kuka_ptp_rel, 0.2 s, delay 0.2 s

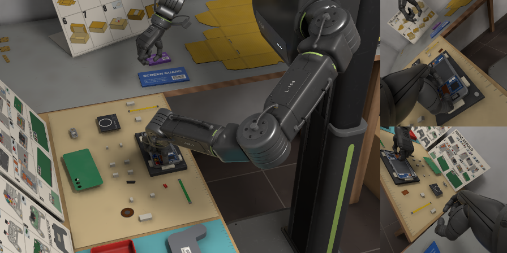R joints 98 86 -127 136 41 -41 49, 389 -268 128, 0 0 -100, 93 36 0, 7, tips 15 25 91, 15 54 91, 6 36 62, -8 34 55, -18 33 50. L joints 60 36 -90 93 88 -46 -39, 444 47 19, -4 5 -100, -2 100 5, 13, tips 14 -21 91, 15 -56 92, 6 -37 57, -9 -34 51, -18 -34 46. Torso joints 817. Base. Camera 749 1248 1084, -24 -75 -61, -95 31 0

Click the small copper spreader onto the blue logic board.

L: PTP_REL {A1 0.53, A2 0.67, A3 0.48, A4 1.17, A5 0.02, A6 -0.15, A7 0.35}
L: GRIP(13.3)
L: SET_thumb({thumb_x -0.1, thumb_y -1.4, thumb_z 0.0})
L: SET_ring({ring_x 0.0, ring_y 0.2, ring_z 1.0})
L: SET_little({little_x 0.4, little_y 0.6, little_z 1.0})
